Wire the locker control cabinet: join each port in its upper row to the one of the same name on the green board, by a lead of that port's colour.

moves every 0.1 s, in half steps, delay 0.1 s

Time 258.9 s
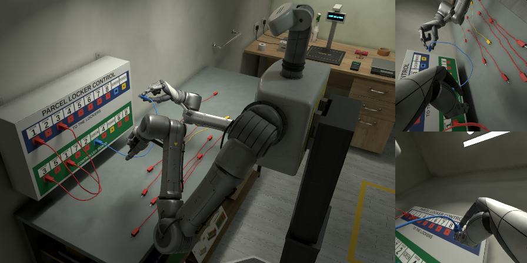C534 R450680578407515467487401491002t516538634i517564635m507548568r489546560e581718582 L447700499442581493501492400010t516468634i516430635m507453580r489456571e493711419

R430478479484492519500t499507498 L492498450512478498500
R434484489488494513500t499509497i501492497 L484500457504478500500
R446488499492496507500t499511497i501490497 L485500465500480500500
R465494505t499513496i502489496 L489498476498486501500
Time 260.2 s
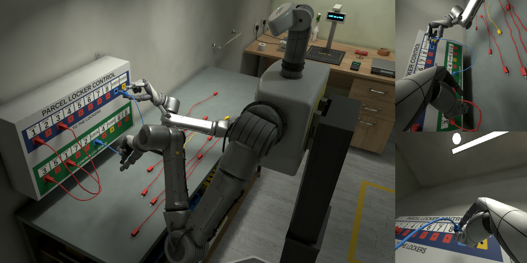C534 R432676575408499461500400502003t516537634i518565635m507548568r489546561e557714572 L443700486445583487522499402010t516468634i516430635m507453580r489456571e503715413

Rt499507497
Rt499507497
Rt499507498
Rt499507498
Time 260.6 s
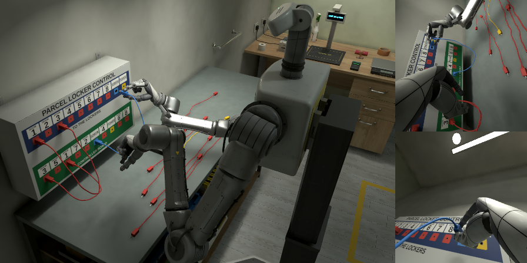C534 R432675575408499461500400502003t516537634i518564635m507548568r489546561e557714572 L443700486445583487522499402010t516468634i516430635m507453580r489456571e502715413

R503498501t499508498
R499500503499500503500t499508498
R490500508t499508498
R484500508501500502500t499508498
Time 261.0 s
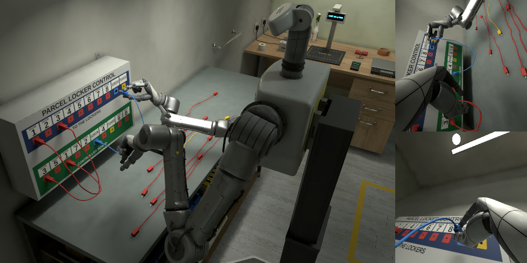C534 R431676575408498460501400503003t516537634i518564635m507548568r489546561e557714572 L443700486445583487522499402010t516468634i516430635m507453580r489456571e502715413

R486500508t499508498
R489500506t499507498
R491498505t499507498 L504498500
R493498505t499508498
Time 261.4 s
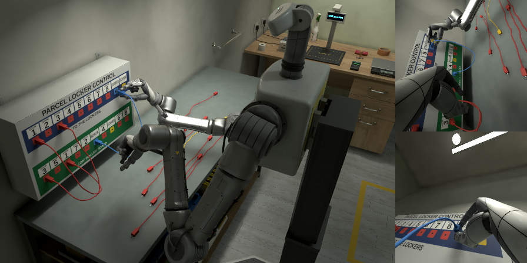C534 R428676577408497460502400502003t516537634i518564635m507548568r489546561e553712573 L443700487445583487522499402010t516468634i516430635m507453580r489456571e502715413

Rt499508498
Rt500509497i501492498
Rt500511496i501491497r500500499
Rt500513496i501489497m500500499
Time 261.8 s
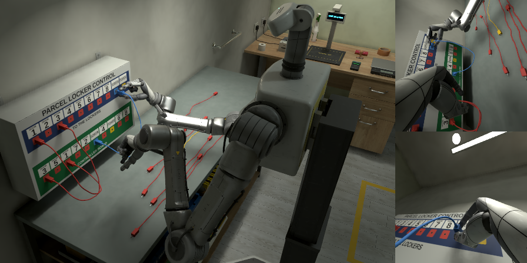C534 R427676577408498460502400502003t516538634i518564635m507548568r489546561e552711573 L443700486445583487522499402010t516468634i516430635m507453580r489456571e503715413

R499498503t501518494i502483494m499500500
R495498504t503529488i505472487m500500501r500500501
R491500504t504538481i507463480m500500501
R486502503t505538480i508463479
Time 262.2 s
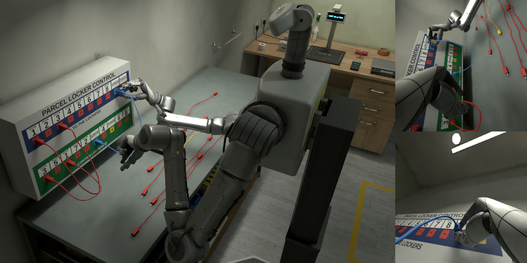C534 R427676577408497460502400502001t517539634i517564635m507548569r489546561e551711573 L443700486445583487522500402010t516468634i516430635m507453580r489456571e503715413

R486502503t504538480m500501499r500500499
R484502504t504538480
R481502505t504537481
R481504505t504537481
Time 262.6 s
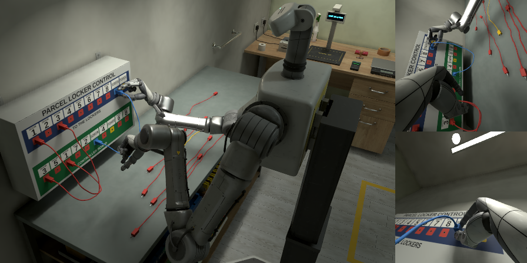C534 R425676578408497460502400502000t517540633i517564635m507549568r489546560e549709574 L444699487445583487522499402010t516468634i516430635m507453580r489456571e502715413

R480504503t505538480
Rt505538480
Rt505538480i507463480
Rt505537480
